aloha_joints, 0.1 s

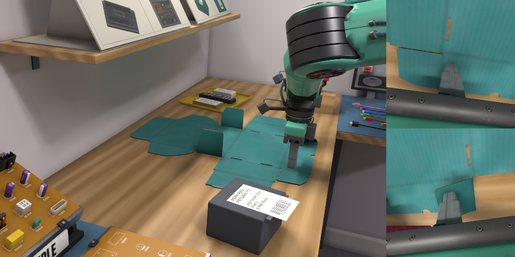R joints 69 61 -104 120 -112 59 -108, 434 -255 42, 3 18 -98, -16 -97 -18, 0. L joints 78 4 -114 92 76 -66 85, 456 -80 15, 0 0 -100, -16 -99 0, 0. Torso joints 665. Base. Camera 525 917 468, 18 -92 -36, -98 -21 5
[1.358, 0.064, -1.990, 1.608, 1.323, -1.157, 1.484, 0.00, 1.213, 1.071, -1.807, 2.090, -1.961, 1.025, -1.882, 0.00, 0.665, 0.000, 0.000, 0.000]

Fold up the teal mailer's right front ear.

[1.343, 0.060, -1.998, 1.592, 1.316, -1.144, 1.477, 0.00, 1.177, 1.050, -1.809, 2.055, -1.975, 0.975, -1.890, 0.00, 0.665, 0.000, 0.000, 0.000]
